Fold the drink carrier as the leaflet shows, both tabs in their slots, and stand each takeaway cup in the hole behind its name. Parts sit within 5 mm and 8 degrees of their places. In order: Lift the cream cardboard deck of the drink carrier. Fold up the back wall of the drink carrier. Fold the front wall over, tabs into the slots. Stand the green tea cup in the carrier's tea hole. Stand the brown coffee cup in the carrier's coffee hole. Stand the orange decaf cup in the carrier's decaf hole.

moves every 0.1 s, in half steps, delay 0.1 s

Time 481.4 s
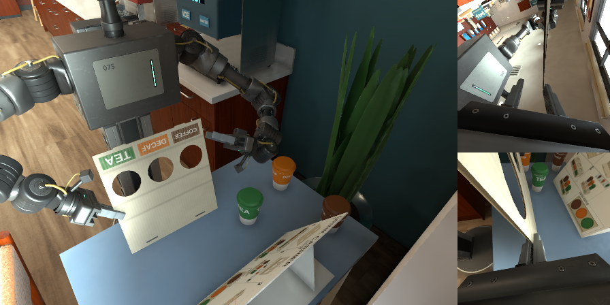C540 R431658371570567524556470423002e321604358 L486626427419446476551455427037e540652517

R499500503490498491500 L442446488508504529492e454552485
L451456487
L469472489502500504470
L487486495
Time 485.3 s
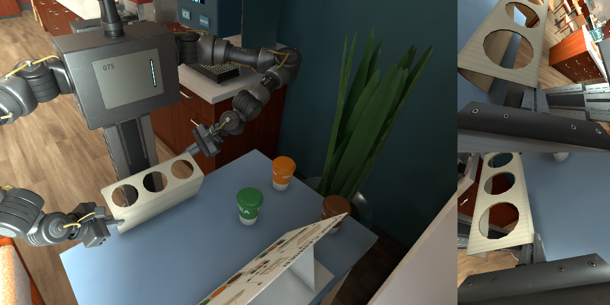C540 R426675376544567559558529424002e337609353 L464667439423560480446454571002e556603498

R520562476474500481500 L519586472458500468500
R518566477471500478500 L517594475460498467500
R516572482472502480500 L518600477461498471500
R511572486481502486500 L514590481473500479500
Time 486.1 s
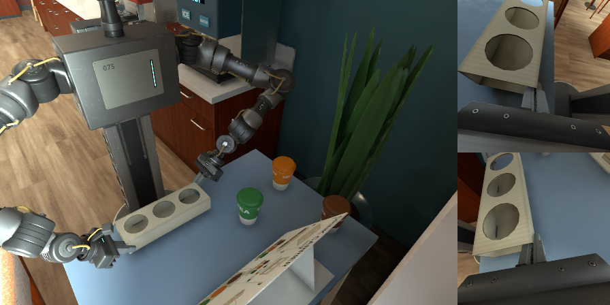C540 R431697369556570544561501421002e338620356 L470699431441568456440499580002e552623499

R501512502 L499516498
L497518499
L497520499
hold
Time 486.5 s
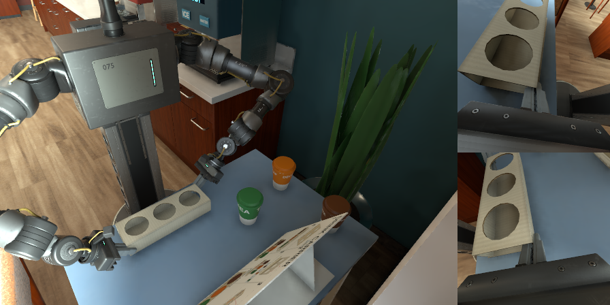C540 R431698369556570544561501421002e339620355 L470699431440568457440498580002e552623499

R501510502 L497518499
L497508499
R501508502 L498500501
L498496501
hold
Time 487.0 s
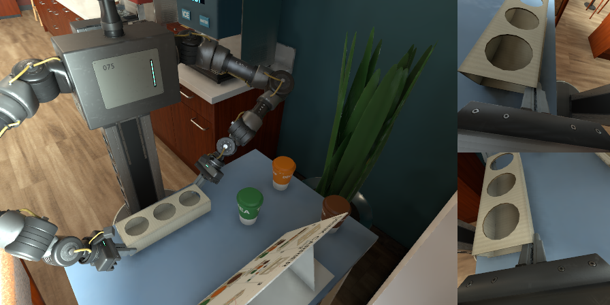C540 R432698369556570544561502421002e339620355 L470699431440568457440498580002e552623499

L499496498
hold
hold
R500508500 L501502497
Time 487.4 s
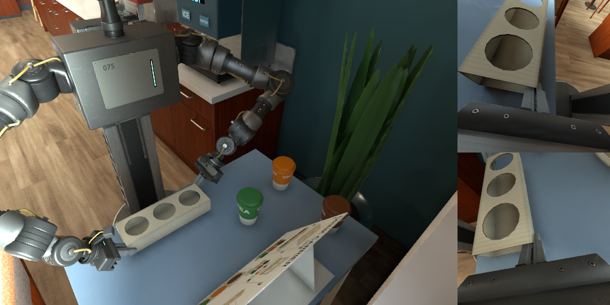C540 R432698369556570544561502421002e339620356 L469699431441568457440498580002e552623499

R500506500496502500522 L501506497497500497522
L499506498
hold
hold
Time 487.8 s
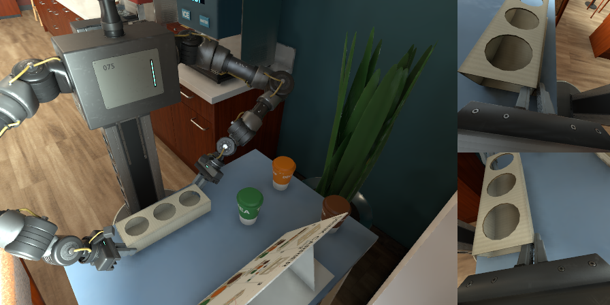C540 R431699369556571543560501420019e338621356 L469700431441568456440499580024e552623499

hold
hold
R497498499 L503498503
R490486491 L513486510
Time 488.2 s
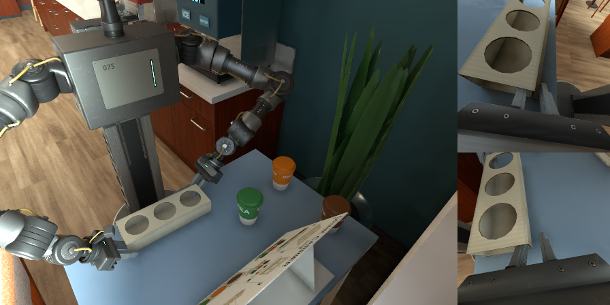C540 R431699369556571543560500420024e338620356 L470700431441568456440500580024e552623499

R478470484500500500503 L528468519500500500506
R463452475 L542448527500498500500
R450440476500502500524 L556434528500496500530
R438428488498506501500 L567418513503492497500
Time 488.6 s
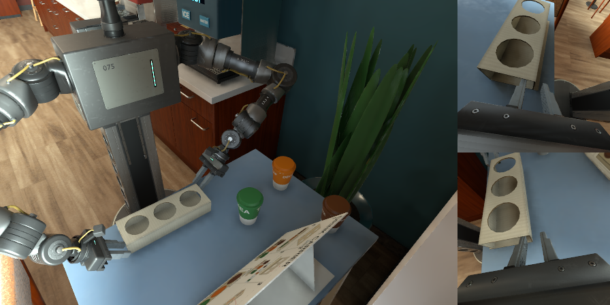C540 R425690365557571542560500420041e331615356 L478691435442568455439500579044e556615508

R432420503499510503532 L572408495505488496537e518412536
R426416515499512503500 L576404480506482493500e512414528
R424418522500514504532 L583408470506476493530e509420525
R428420525497514503500 L588420457507466495500
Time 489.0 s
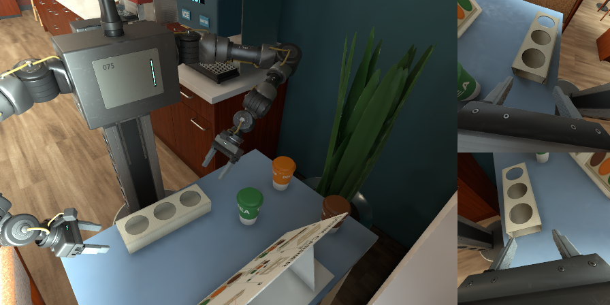C540 R410674367559572536553500415087e313605363 L493672432451572451430500571095e559599516

R436428523497512503518 L593438449507458495509
R449440518499510503500 L590456441507452495500
R463458514501508502500 L585476439505448496500
R479476507501504502500 L576492439504448498500
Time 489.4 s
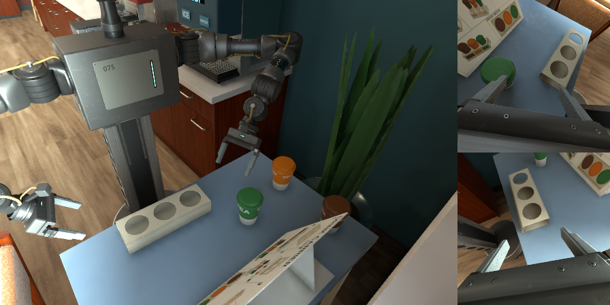C540 R399662371560574530546499411105e300599371 L511662422470575441411500545104e559591515

L567500445504450498500
L553504457504460498500
L538504468501470497500e496490471
L521502484499484498500
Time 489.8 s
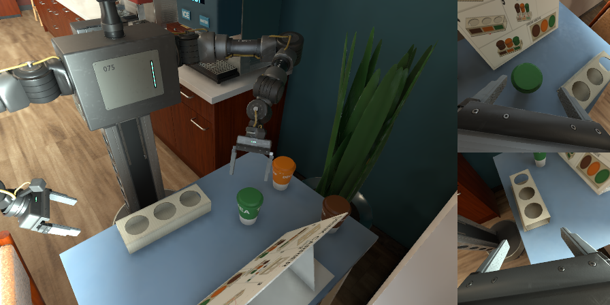C540 R399661371559574530546500411105e299599372 L522663412488577437402499518104e558590509

L510500493499492498500
hold
hold
hold
L498522490
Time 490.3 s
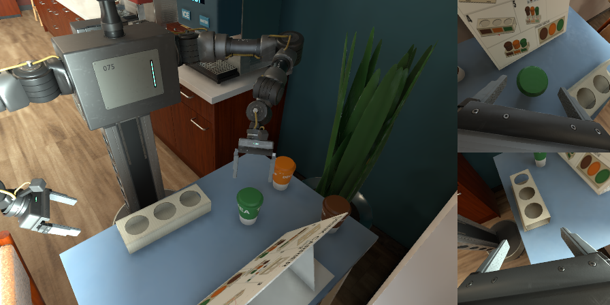C540 R399661371559574531546500411105e299599372 L523663411491577436401500515104e558590508

L497544477
L496562467
L497566464
L497560468
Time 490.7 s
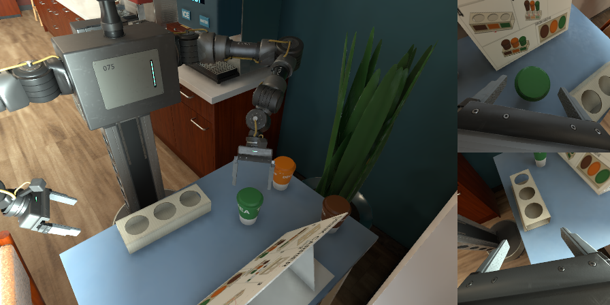C540 R399661371559574531546500411105e299599372 L523671406491577436401500515104e557597501

L497550477
L497534484
L498524490500500500483
L499512494
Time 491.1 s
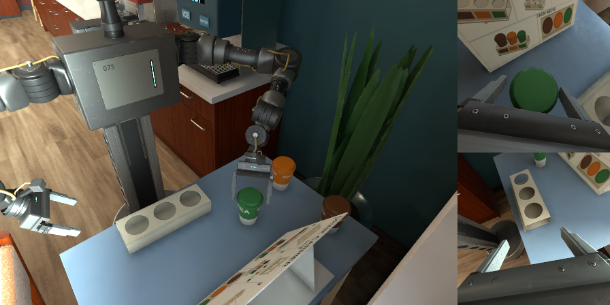C540 R399661371559574531546500411105e299599372 L522681402491577436401500515104e555602497

hold
hold
hold
hold
L495476498
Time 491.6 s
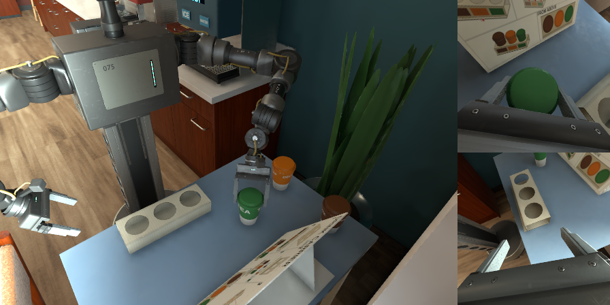C540 R398661371560574531546500411105e299599372 L522682401491577436401500515088e555603497

L483454496500502500500e498464490
L451432488498504501500
L421430484500506500500
L396438477500508500500
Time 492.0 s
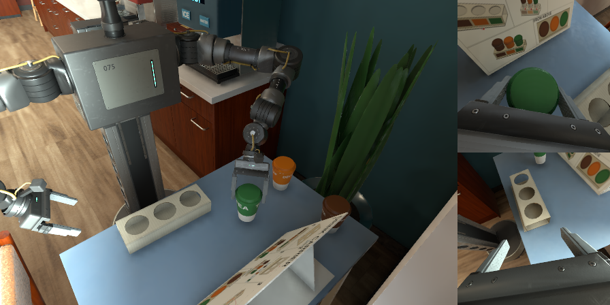C540 R399660371559574531546500411105e299599372 L516673400489576436401500517088e554595493

L384450474500510500500
L378466475500510500500
L375472474500510500500e450470406
Re500496500 L373478474500510500500
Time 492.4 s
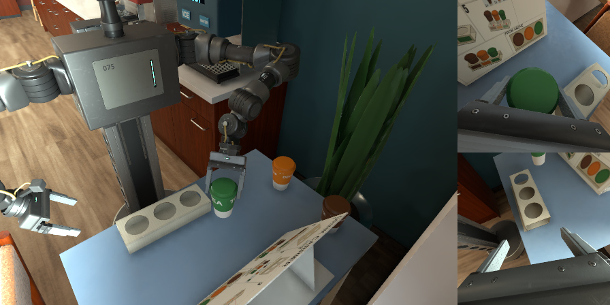C540 R399661371559574531546500411105e299599372 L493664395485577437403500523088e547590475

L375482474500510500500
L375486474500510500500
L376492475500510500500
L376492475500510500500
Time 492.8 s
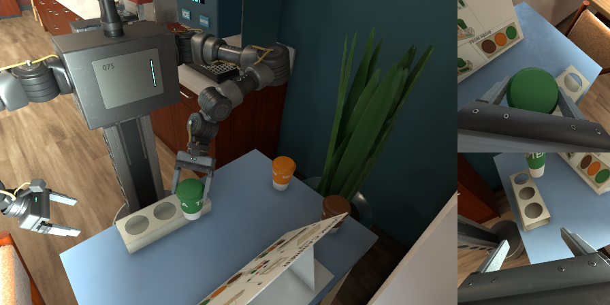C540 R398661371559574531546500411105e299598372 L468661390481577439404500529088e532586456

L373494474498510501500
L373498474498508501500e402496425
L379504478500508500500e401498434
L402510481500508500500e419506450
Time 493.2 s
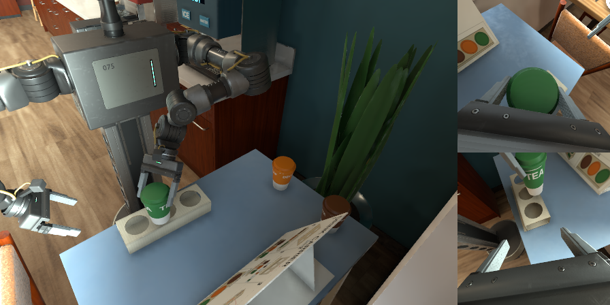C540 R399661371559574531546500411105e299598372 L443661385477576440406500535088e513586441

L431514486500506500500e442514466
L463510494e469514483
L484504498e486508493
Le497500499
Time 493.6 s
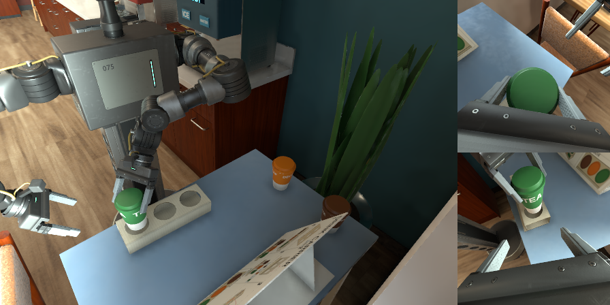C540 R398661371560574531546500411105e299598372 L430664382476577441408500538088e504589436

hold
hold
hold
L500518509
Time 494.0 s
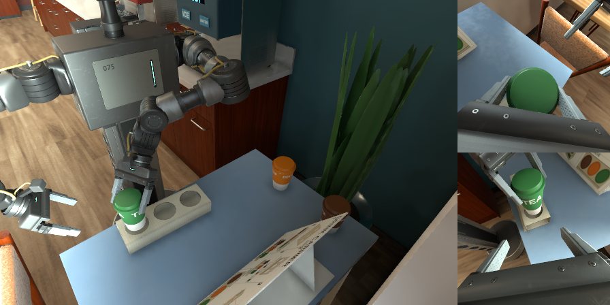C540 R398661371560574531546500411105e299598372 L430664382475577441408500538088e504588436

L497538514
L497554512
L498556505
L501552502
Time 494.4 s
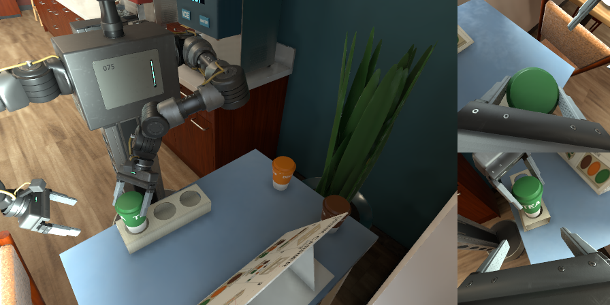C540 R399661371559574531546500411105e299598372 L429672384475577441408500538088e504596436

L503542501
L501532502
L501524502500500500516
L500512500
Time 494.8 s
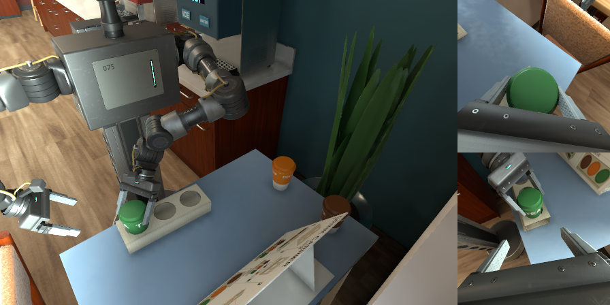C540 R399661371559574531546500411105e299598372 L429680384475577441408500538088e504603436

L501504502
hold
hold
hold
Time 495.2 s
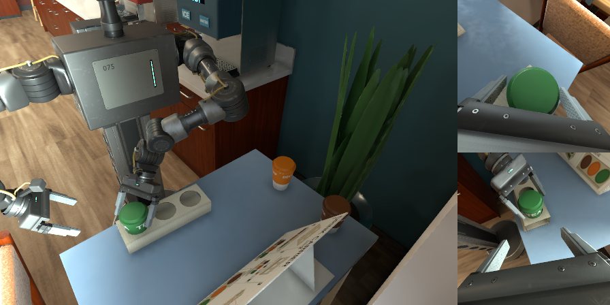C540 R398661371559574531546500411105e299598372 L429681384475577441408500538104e505603436

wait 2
L505478511e504476500
L510454522e510454502
L519428533e519430505
L530418539500498500500
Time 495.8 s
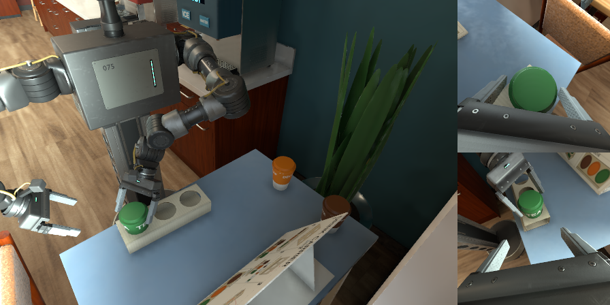C540 R398661371560574531546500411105e299598372 L431676386475577441408500538104e507596437

L562426536500492500500
L595450528500486500500
L624474518500482500500
L638490512500478500500
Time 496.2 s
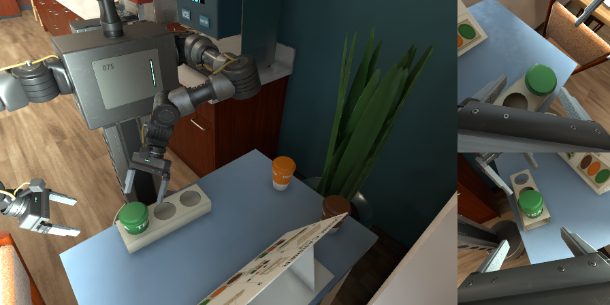C540 R398661371560574531546500411105e299598372 L444663393479576439405500532104e520585445

L640500511500478500500
L639502509500478500500e583498582
L639502509500478500500e576496585
L639498509500476500500e570504585
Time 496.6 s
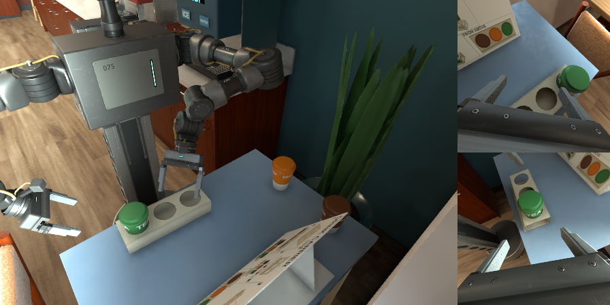C540 R399661371560574531546500411105e299599372 L472663395488576437402500518104e537585462

L642500510502476499500e564510588
L639500509500478500500e555506587
L639502509500478500500
L639500509500476500500
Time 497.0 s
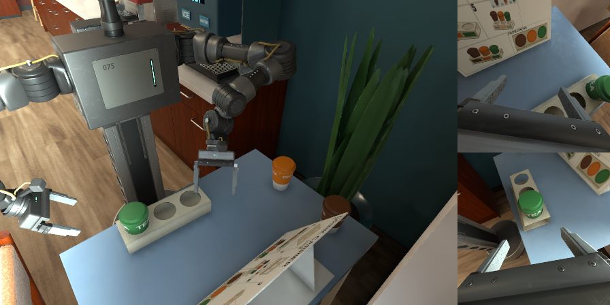C540 R399661371559574531546500411105e299598372 L500663397499577436400500502104e549587480

L639500509500476500500
L640500511500478500500
L640500511500478500500e521502563
L640500511499476498500e515500550
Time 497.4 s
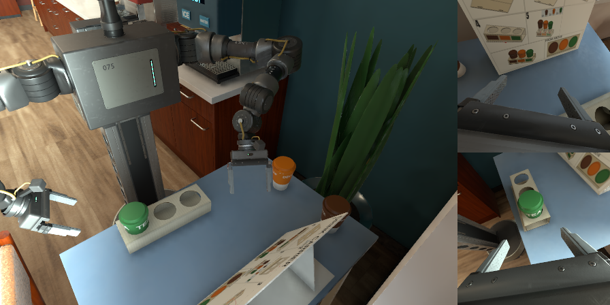C540 R398661371560574531546500411105e299598372 L528663398508577437401499486104e555588494

L637498510499476498500e511502541
L636500511500478500500e509504531
L640500511500478500500
L638500512500478500500
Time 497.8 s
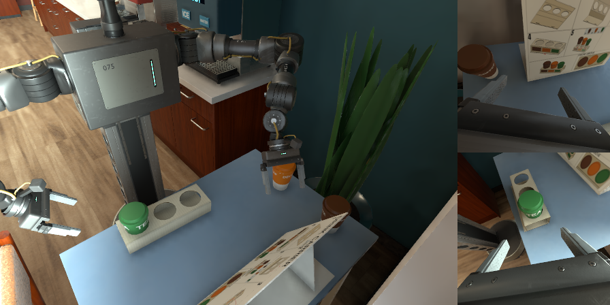C540 R398660371560574531546500411105e299598372 L556663400518577439404500471104e557589501

L634500512499476498500
L625500511499478498500
L600500509499484498500
L572500506500488500500
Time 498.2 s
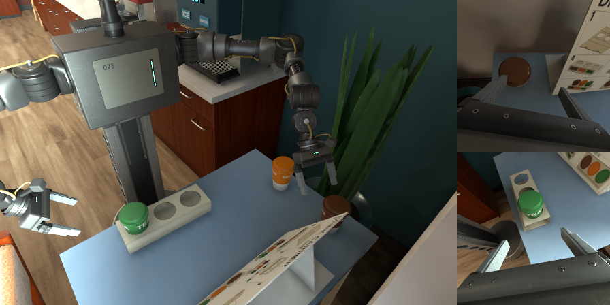C540 R399661371559574531546500411105e299598372 L582663403527577442410500457104e557591502

L538500503
L516498502500496500500
L504498500
hold
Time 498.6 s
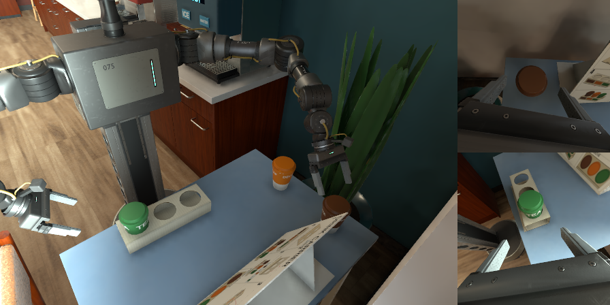C540 R399661371559574531546500411105e299598372 L590663403530577443412499453104e557591501

hold
hold
L504522489
L509542481
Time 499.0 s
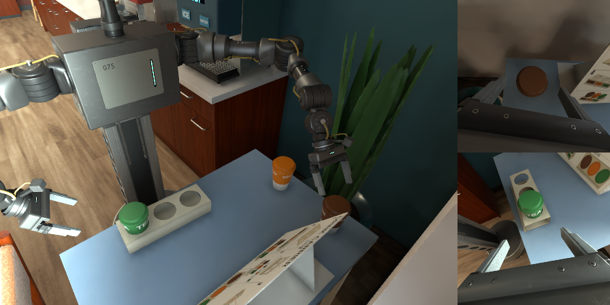C540 R399660371560574531546500411105e299598372 L590664403530577443412500453104e556592500

L514562472
L520566470
L516562471
L512550477
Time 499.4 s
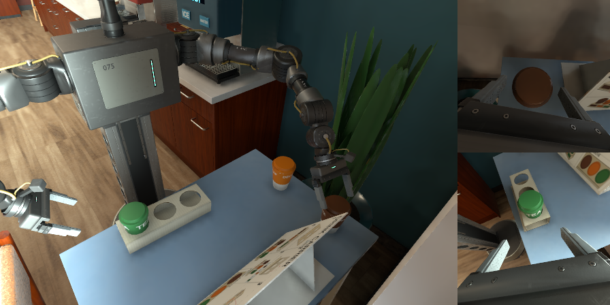C540 R399661371559574531546500411105e299598372 L593676397530577443412500453104e554600491

L507534486
L505522491499500498483
L502512495
L501504497
